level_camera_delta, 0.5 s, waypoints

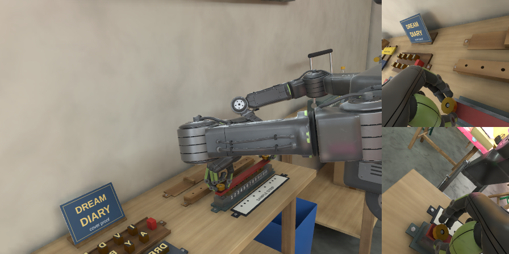R 257 461 1054, -1 100 -1, 77 0 -64, 28, tips 15 26 124, 24 69 125, 6 69 124, -10 41 66, -21 39 59. L 58 462 842, 0 100 1, 100 0 9, 24, tips 15 -26 125, 24 -65 126, 6 -65 126, -10 -40 66, -21 -39 60. Base. Camera 538, -2 29 96, 100 8 0

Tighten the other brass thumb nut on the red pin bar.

R501500500501493499495t500502500i500494501m500493500r500499500l500500500 L500500500499492500481t502485495i499509496m500506497r500500495l501499496
